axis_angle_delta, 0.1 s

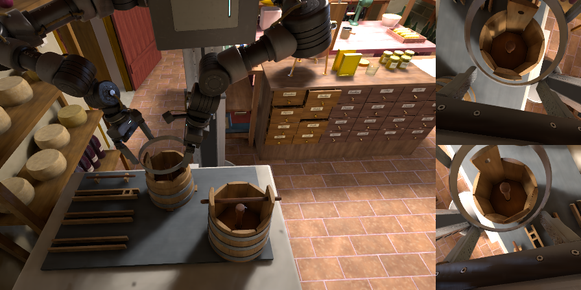R 392 -258 226, 15 33 -93, 92 -38 1, 104. L 428 -118 227, -3 -34 -94, -99 11 -1, 104. Base. Camera 973 -92 774, -71 10 -70, 16 99 -1

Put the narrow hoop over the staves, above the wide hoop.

right position: 0.1 0.9 -0.3; rotation: 0.69 -0.49 0.53 1.9; gripper: 10.2
left position: -0.4 -0.6 -0.3; rotation: -0.96 -0.16 -0.21 1.8; gripper: 10.2
base: 0.0 0.0 0.0
